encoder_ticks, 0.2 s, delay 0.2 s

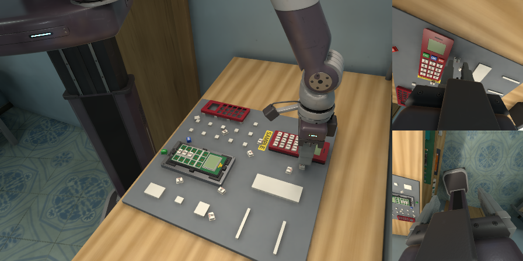R joints -21 16 29 116 0 19 21, 341 -76 287, 0 0 -100, 0 -100 0, 94. L joints 65 86 -4 70 1 28 10, 266 618 59, 0 -1 -100, 96 -26 0, 22. Torso joints 939. Base. Camera 716 427 572, -74 -9 -67, -1 99 -12
1804,2224,2377,3369,2050,2269,2290,94,2782,3030,2005,2846,2055,2364,2157,22,939,0,0,2048

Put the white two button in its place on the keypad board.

1804,2225,2377,3369,2049,2270,2291,94,2784,3038,2000,2830,2052,2372,2159,22,939,0,0,2048
